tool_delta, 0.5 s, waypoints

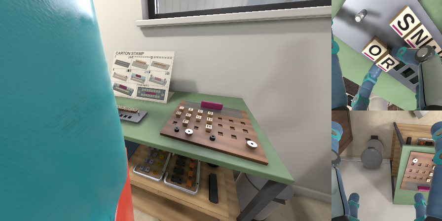R 377 -120 4, 0 100 0, -50 0 87, 126, tips 0 -73 123, 72 0 123, 0 72 123, -72 0 123. L -294 260 460, 2 100 1, 32 -1 95, 22, tips 0 18 123, 85 0 117, 0 -18 124, -76 0 122. Base. Head 60 30. Camera 290, 0 50 87, 100 0 0

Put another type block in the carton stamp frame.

R500500500 L451511461500500501513t500507500i506500495m500493499r484500489 B500500500
